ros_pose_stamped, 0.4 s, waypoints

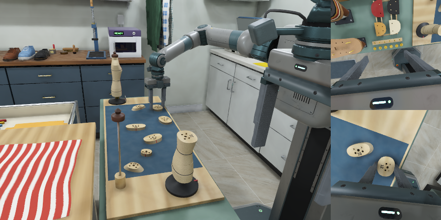R 466 -537 25, 0 0 -100, -99 -16 0, 58. L 474 351 298, 0 0 -100, 0 -100 0, 128. Base. Camera 741 579 509, -25 -88 -40, -96 26 3
right_pose: {position: {x: 0.4662, y: -0.5370, z: 0.0247}, orientation: {x: 0.761, y: -0.649, z: -0.001, w: 0.000}}
right_gripper: {position: 0.0579}
left_pose: {position: {x: 0.4737, y: 0.3509, z: 0.2982}, orientation: {x: -1.000, y: -0.001, z: 0.001, w: 0.001}}
left_gripper: {position: 0.1280}
base: {forward: 0.0000, left: 0.0000, turn_left: 0.000}

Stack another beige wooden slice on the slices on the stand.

right_pose: {position: {x: 0.4698, y: -0.5017, z: 0.0936}, orientation: {x: 0.811, y: -0.585, z: -0.001, w: 0.000}}
right_gripper: {position: 0.0529}
left_pose: {position: {x: 0.4737, y: 0.3506, z: 0.2983}, orientation: {x: -1.000, y: -0.001, z: 0.001, w: 0.001}}
base: {forward: 0.0000, left: -0.0001, turn_left: 0.000}
